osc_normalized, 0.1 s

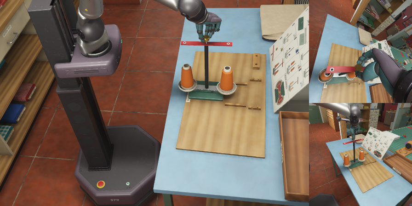R 529 -93 311, 0 0 -100, 60 80 0, 21, tips 15 27 124, 24 63 125, 6 63 125, -10 42 56, -22 42 51. Base. Camera 465 -1248 1186, -10 68 -73, 99 3 -11

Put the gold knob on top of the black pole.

[0.000, 0.000, -0.007, 0.000, 0.000, 0.000, 0.86, 0.000, 0.000, 0.000, 0.000, 0.000, 0.000, 0.000, 0.000, 0.000, 0.000, 0.000, 0.000, 0.000, 0.000, 0.000, 0.000, 0.000, 0.000]
